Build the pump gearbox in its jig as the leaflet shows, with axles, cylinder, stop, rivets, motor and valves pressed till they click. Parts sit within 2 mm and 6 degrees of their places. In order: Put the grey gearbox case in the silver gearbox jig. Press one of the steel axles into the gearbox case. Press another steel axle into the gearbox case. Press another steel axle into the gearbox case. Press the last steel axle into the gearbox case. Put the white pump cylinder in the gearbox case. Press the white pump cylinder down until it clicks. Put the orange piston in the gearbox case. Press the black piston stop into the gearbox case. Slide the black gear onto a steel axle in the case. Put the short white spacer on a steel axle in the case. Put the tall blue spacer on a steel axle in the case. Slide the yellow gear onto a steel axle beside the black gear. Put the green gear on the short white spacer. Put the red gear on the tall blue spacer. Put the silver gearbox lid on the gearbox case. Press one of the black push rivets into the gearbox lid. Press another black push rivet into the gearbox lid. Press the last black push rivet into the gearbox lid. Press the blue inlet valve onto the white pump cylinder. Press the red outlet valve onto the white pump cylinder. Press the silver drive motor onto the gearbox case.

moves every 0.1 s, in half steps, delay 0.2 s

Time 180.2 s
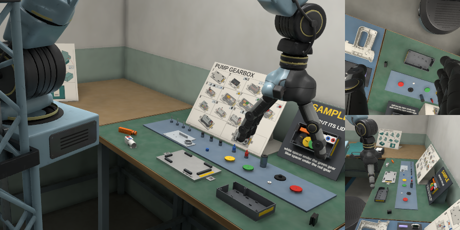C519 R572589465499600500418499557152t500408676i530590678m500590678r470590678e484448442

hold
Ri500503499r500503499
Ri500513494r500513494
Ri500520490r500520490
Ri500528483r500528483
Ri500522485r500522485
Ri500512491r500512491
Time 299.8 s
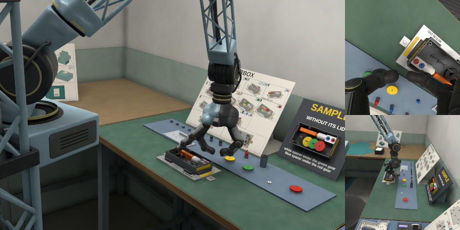C519 R548633537501600499405501531014t500480658i530623658m500518660r470623659e510467486

R595506453500498500500
R594512455502498499500
R591518454502498499500
R581522457
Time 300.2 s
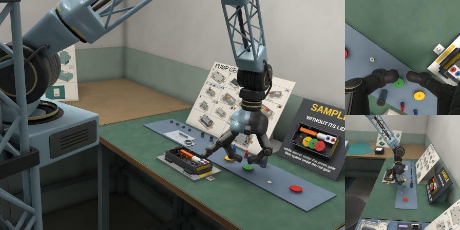C519 R569635527500600499404500529014t500480658i530625657m500518660r470622659e518475474

R561526470
R535524485
R514516493
hold
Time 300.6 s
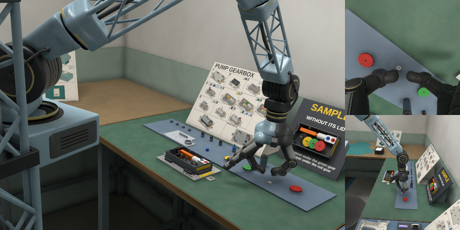C519 R584640520499600500404499529014t500480658i530625657m500518660r470622659e525484467

hold
hold
hold
R501512506
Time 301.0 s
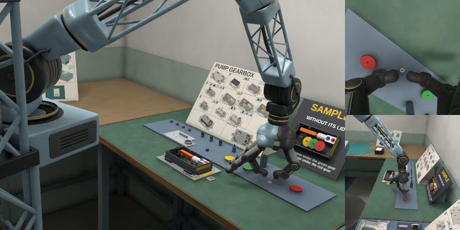C519 R585641519500600500404500529014t500480658i530625657m500518660r470622659e527486467

R501526511500498500500
R500530509
R499522503
R500510500
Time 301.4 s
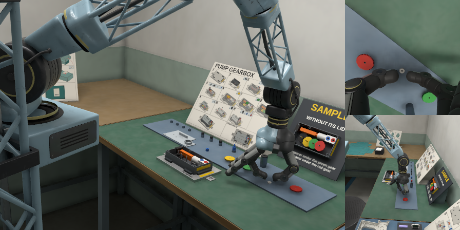C519 R585645520500600500404500528014t500480658i530625657m500518660r470622659e528488468

R500504500
R500502500
hold
hold
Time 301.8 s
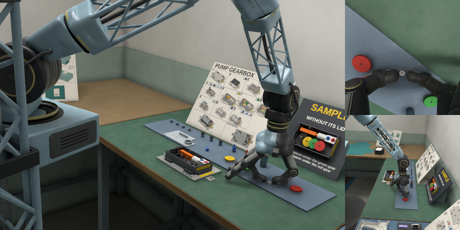C519 R585647520500600500404500528014t500480658i530625657m500518660r470622659e529490469

hold
Rt500504500m500497500r500503498
Rt500505500m500495500
Rt500505500
Rt500504500m500495500
Rt500504500m500495500
